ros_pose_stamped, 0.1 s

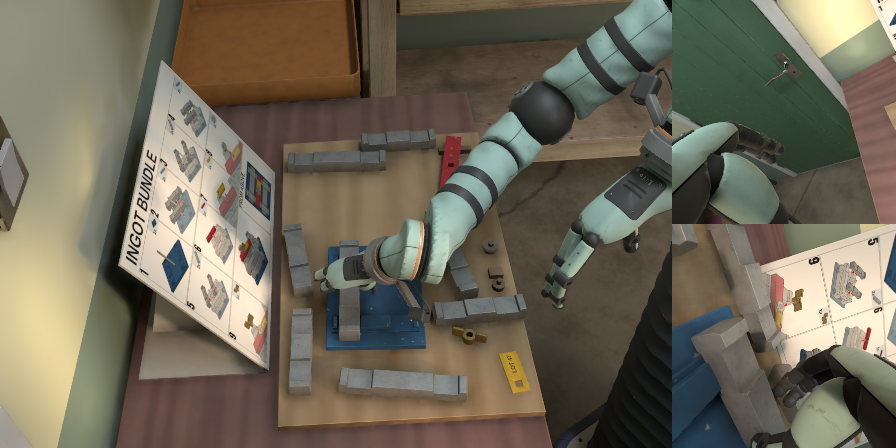R 532 -385 55, -23 -42 -88, 84 -54 3, 35, tips 13 15 104, 18 63 105, 4 63 105. L 469 -35 403, 0 0 -100, -100 0 0, 81, tips 13 10 103, 18 -89 104, 3 -90 105. Base. Camera 885 228 962, -33 -59 -74, -84 54 -5
right_pose: {position: {x: 0.5317, y: -0.3848, z: 0.0549}, orientation: {x: 0.851, y: 0.464, z: -0.210, w: 0.132}}
right_gripper: {position: 0.0353}
right_thumb: {thumb_x: 0.0126, thumb_y: 0.0150, thumb_z: 0.1040}
right_index: {index_x: 0.0177, index_y: 0.0630, index_z: 0.1054}
right_middle: {middle_x: 0.0036, middle_y: 0.0628, middle_z: 0.1050}
left_pose: {position: {x: 0.4687, y: -0.0353, z: 0.4026}, orientation: {x: 0.707, y: -0.707, z: -0.001, w: 0.000}}
left_gripper: {position: 0.0806}
left_thumb: {thumb_x: 0.0127, thumb_y: 0.0103, thumb_z: 0.1033}
left_index: {index_x: 0.0178, index_y: -0.0890, index_z: 0.1043}
left_middle: {middle_x: 0.0034, middle_y: -0.0895, middle_z: 0.1053}
base: {forward: 0.0000, left: 0.0000, turn_left: 0.000}

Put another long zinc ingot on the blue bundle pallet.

right_pose: {position: {x: 0.5329, y: -0.3857, z: 0.0878}, orientation: {x: 0.851, y: 0.464, z: -0.210, w: 0.132}}
right_thumb: {thumb_x: 0.0126, thumb_y: 0.0152, thumb_z: 0.1040}
right_index: {index_x: 0.0177, index_y: 0.0630, index_z: 0.1053}
right_middle: {middle_x: 0.0037, middle_y: 0.0626, middle_z: 0.1050}
left_pose: {position: {x: 0.4685, y: -0.0354, z: 0.4027}, orientation: {x: 0.707, y: -0.707, z: -0.002, w: 0.001}}
base: {forward: -0.0001, left: 0.0000, turn_left: 0.000}
